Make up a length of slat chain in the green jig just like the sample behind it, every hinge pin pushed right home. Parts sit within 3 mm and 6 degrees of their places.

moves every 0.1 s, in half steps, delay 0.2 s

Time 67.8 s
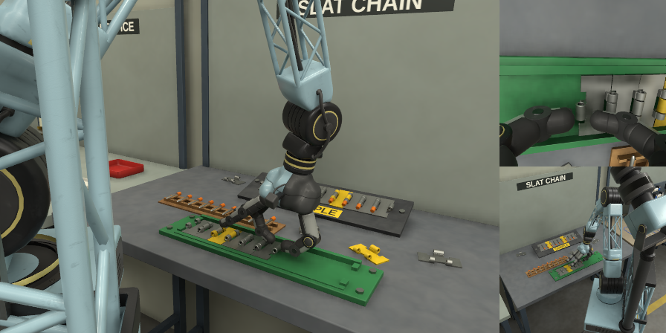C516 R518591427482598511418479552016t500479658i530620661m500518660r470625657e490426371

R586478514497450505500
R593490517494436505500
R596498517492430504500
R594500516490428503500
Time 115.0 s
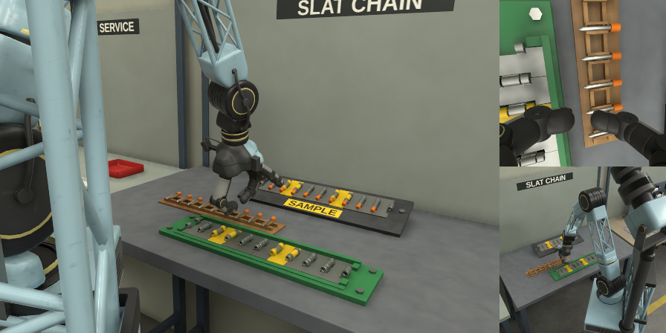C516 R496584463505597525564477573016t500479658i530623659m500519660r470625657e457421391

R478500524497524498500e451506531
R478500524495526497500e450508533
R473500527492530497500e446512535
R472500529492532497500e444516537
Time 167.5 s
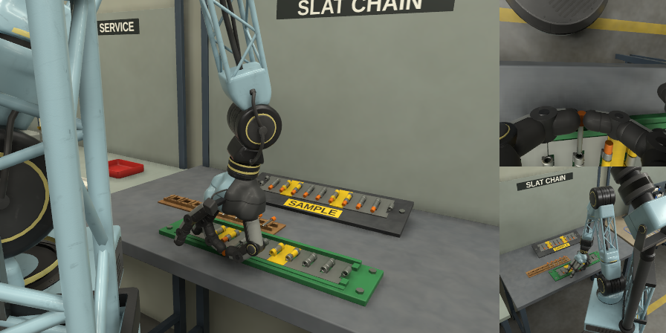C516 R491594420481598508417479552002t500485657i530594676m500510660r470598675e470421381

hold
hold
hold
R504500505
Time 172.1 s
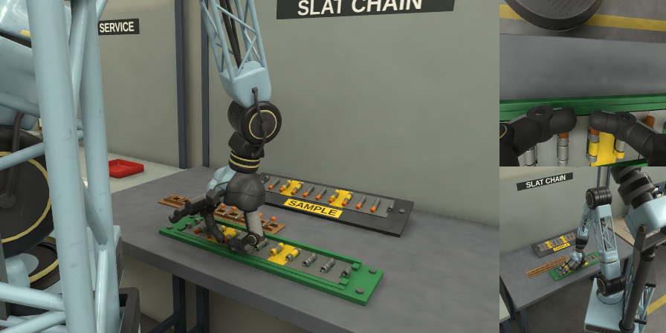C516 R491593429480598508417479552013t500481658i530624657m500517660r470625657e470422385

R495468555501542498500
R493478559501564498500
R494488550502576497500
R493494541503576495500
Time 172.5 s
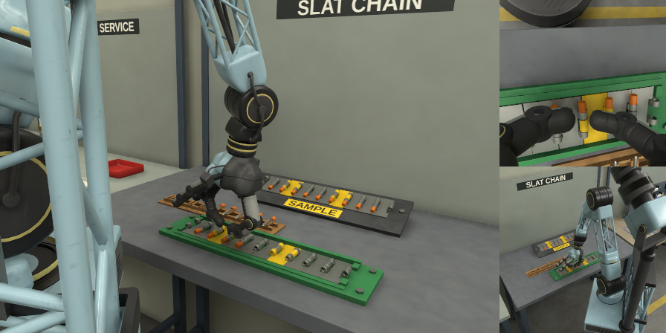C516 R490586436483598511426480564014t500480658i530624657m500517660r470625657e463419383

R493496537502570494500e456496517
R494498533501564496500e455498522
R496500529501556496500e458502524
R497500525501550496500
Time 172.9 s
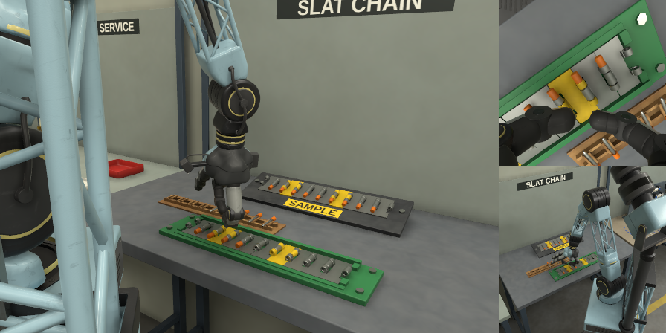C516 R489584445494598519469480593014t500480658i530624657m500517660r470625657e455418385

R497498525500546497500
R496498527500546497500e468504521
R496500527500546497500e470506521
R495500524500546497500e467508526
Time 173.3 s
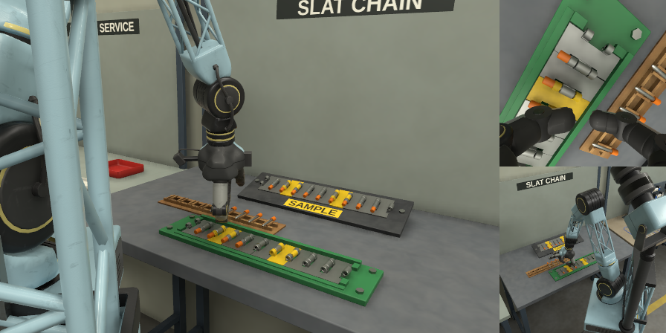C516 R488584451504598519507481598014t500480658i530624657m500517660r470625657e446418390

R494500525498546496500e462510529
R496500527498548496500e461512531
R497500525498550496500e461514534
R497500528497550498500e455518539
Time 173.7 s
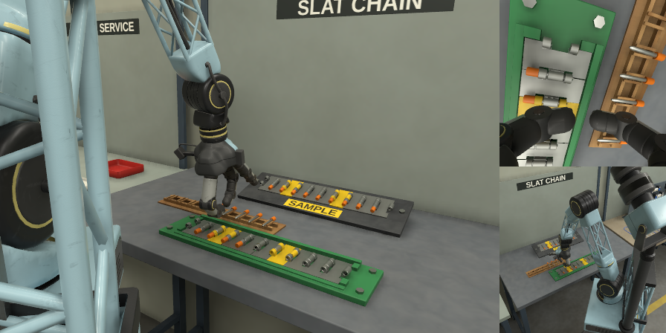C516 R487584456512598515539481590014t500480658i530624657m500517660r470625657e439420395

R498500530497554498500
R497502532497558498500
R494500535497562498500
R497500539497570498500
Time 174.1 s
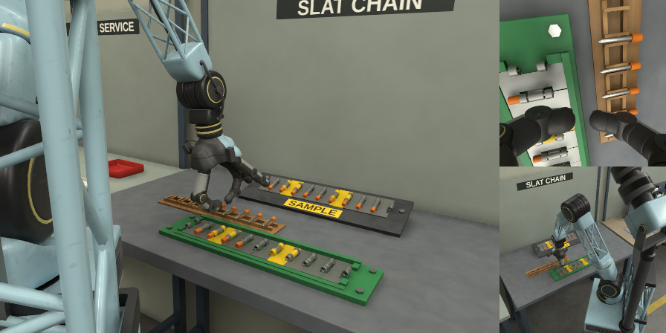C516 R487584462518598507569482570014t500480658i530624657m500517660r470625657e430424404

R497502545494580498500
R496502547493584500500
R497502549494584501500
R498504550496582502500
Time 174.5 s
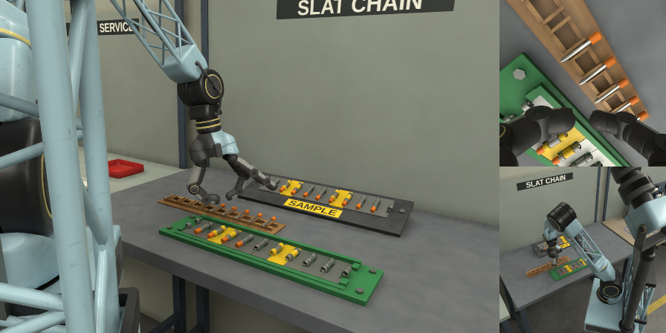C516 R486584470519598494595483526014t500480658i530624657m500517660r470625657e415434417

R498508555496578502500
R498514562496562502500
R497520559497544500500
R499524539500522500500
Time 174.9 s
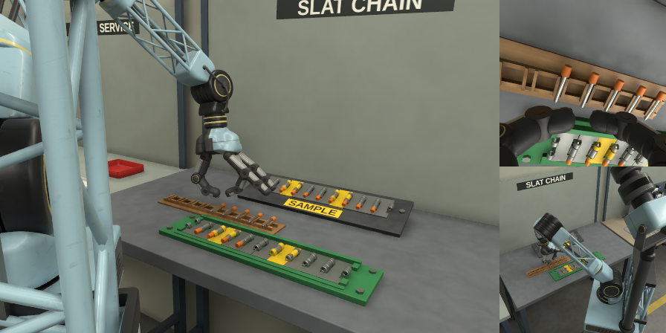C516 R485585481511598481593483468014t500480658i530624657m500517660r470625657e409448432

R500524517
hold
R500504500
hold
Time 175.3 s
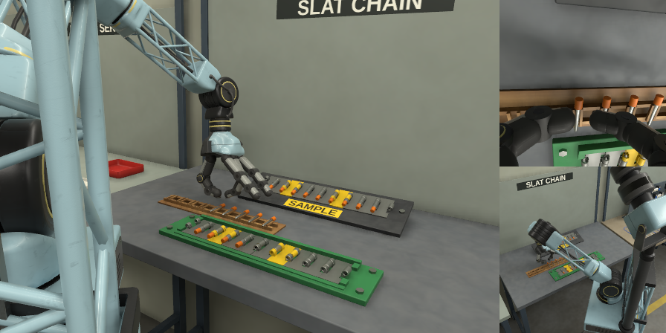C516 R485589489506597478585483449014t500480658i530624657m500517660r470625657e409458440

hold
R501514498500502500500
R501528498499506502500
R501532498499506502500
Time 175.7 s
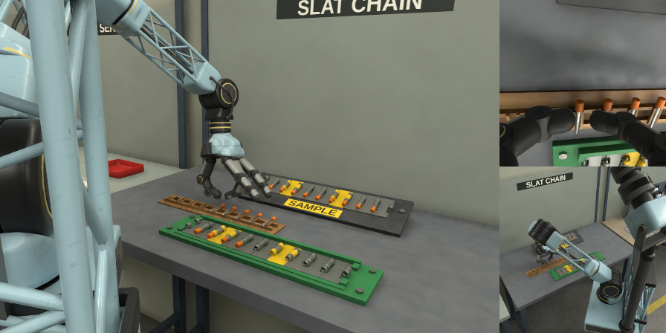C516 R485590489506597478585483450014t500480658i530624657m500517660r470625657e409458440

R501524498500504500500
R500512497
R498504499500502500500
hold
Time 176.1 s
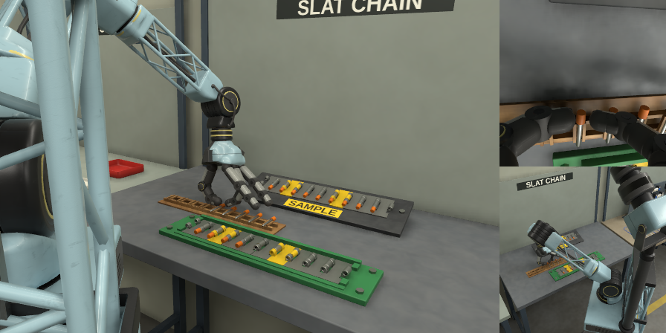C516 R485596489505597478583483447014t500480658i530624657m500517660r470625657e411461443

hold
Rt500504500m500497500
Rt500506500m500495500
hold
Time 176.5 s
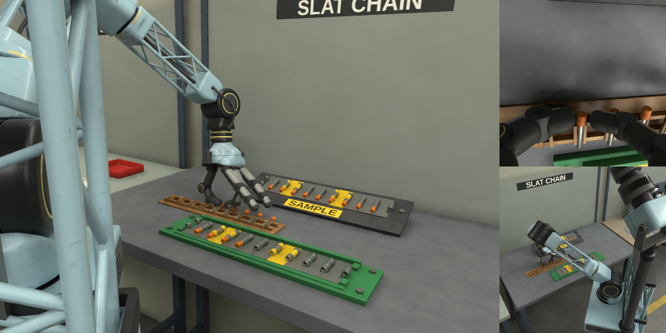C516 R485596489505597478583483446014t500480658i530624657m500517660r470625657e410461443

Rt500504500m500495500
Rt500499500m500499500
Rt500504497i500498503m500491495r500498501
Rt500510493i500495504m500482489r500495504
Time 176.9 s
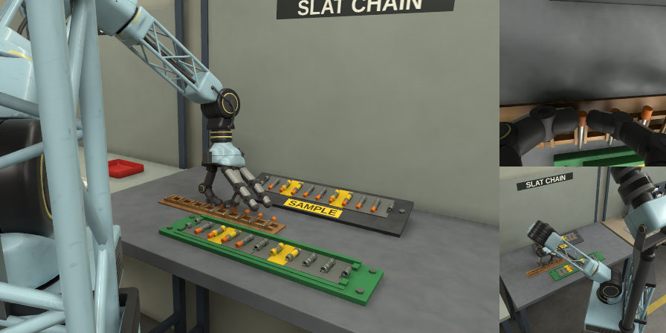C516 R485596489505597478583483446006t500484658i530624657m500514660r470625657e410461443

Rt500515490i500493506m500477484r500491507
Ri500492506m500479486r500492506
Rt500515492i500492506m500478486r500494504
Ri500492506r500498502
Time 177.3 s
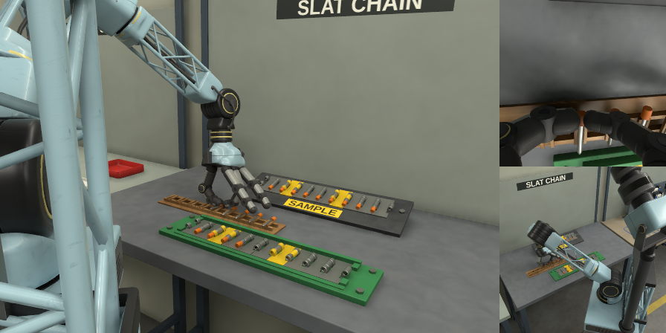C516 R485596489505597478583483446002t500485657i530620660m500511659r470616664e410461443

Ri500492505m500477485
Rt500514491i500492505r500502499
R501498498i500492505
R501484498i500492505
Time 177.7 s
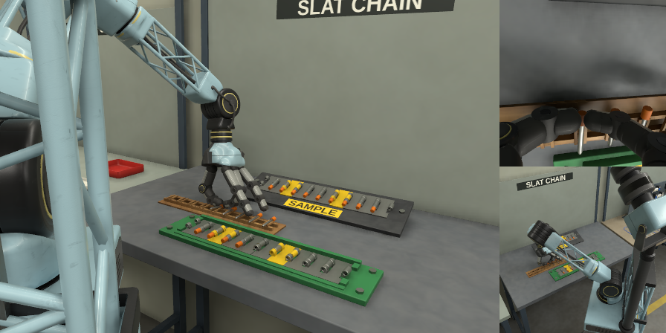C516 R485596489505597478583483446002t500486657i530611667m500511660r470608670e410461443

R501464496500498500500i500492505
R503452478501488498500i500491504
R507452456501476498500
R510464438503454500500
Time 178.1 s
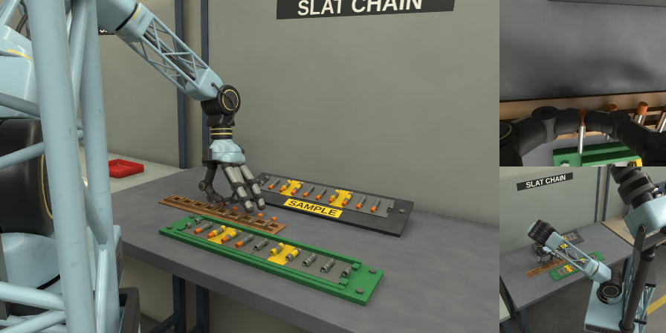C516 R485593489505597478583483446002t500486657i530602673m500511660r470607671e410459442

R510476434504432498500
R508488434504422498500
R507494439504420498500
R510498441504420498500
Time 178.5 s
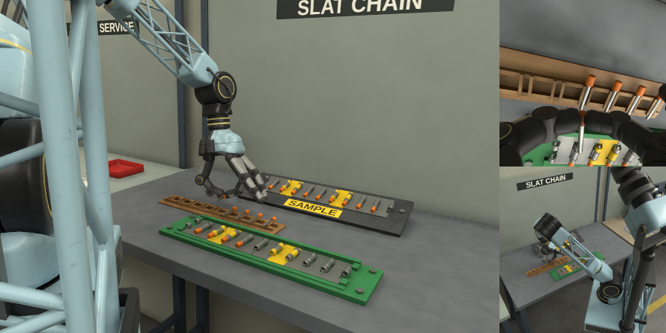C516 R487585477512598483596484475002t500486657i530595676m500511660r470607671e411445429

R511498444504420498500
R509498445506424499500
R509498450504430501500
R508498454503436502500
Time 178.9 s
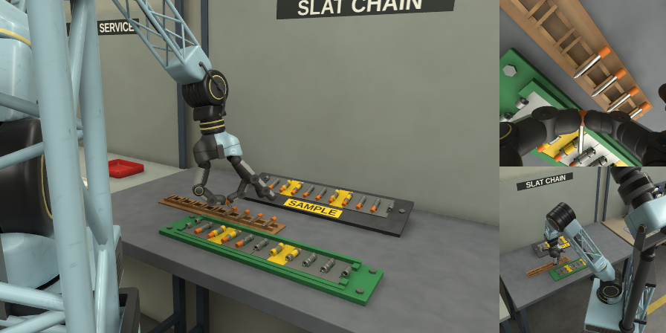C516 R489584465520598496593482533002t500486657i530595676m500511660r470607671e419431414

R506498460502444501500
R508500464502450501500e544478455
R507500466503452502500e537484462
R506500467502454504500e537486465
